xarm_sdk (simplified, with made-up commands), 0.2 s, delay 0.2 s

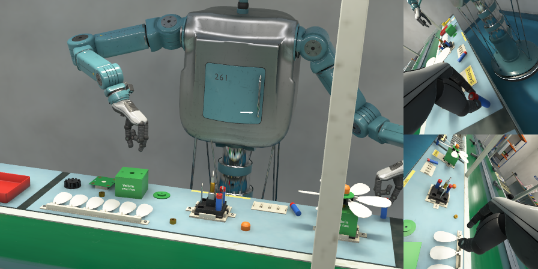R 406 -238 203, 0 0 -100, 47 88 0, 16, tips 15 25 124, 15 68 126, 6 44 74. L 245 514 66, 0 0 -100, -14 99 0, 4, tips 15 -33 124, 16 -61 125, 7 -44 69. Base. Camera 2046 339 810, -93 -21 -31, -24 97 5
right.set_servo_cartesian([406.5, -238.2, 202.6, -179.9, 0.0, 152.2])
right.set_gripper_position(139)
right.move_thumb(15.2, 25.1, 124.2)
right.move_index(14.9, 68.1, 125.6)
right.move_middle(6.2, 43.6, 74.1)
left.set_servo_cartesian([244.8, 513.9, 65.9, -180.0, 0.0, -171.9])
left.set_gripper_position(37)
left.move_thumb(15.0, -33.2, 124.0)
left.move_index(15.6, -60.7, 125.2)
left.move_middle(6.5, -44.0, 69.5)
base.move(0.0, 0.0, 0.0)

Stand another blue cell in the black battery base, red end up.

right.set_servo_cartesian([406.4, -238.3, 202.7, -179.9, 0.0, 152.2])
right.set_gripper_position(135)
right.move_thumb(15.4, 24.5, 124.2)
right.move_index(14.7, 67.9, 125.6)
right.move_middle(6.1, 43.1, 74.2)
left.set_servo_cartesian([248.0, 496.3, 142.0, -180.2, 0.0, -170.5])
left.set_gripper_position(0)
left.move_thumb(16.5, -46.2, 120.1)
left.move_index(17.5, -48.2, 121.2)
left.move_middle(6.6, -44.0, 65.2)
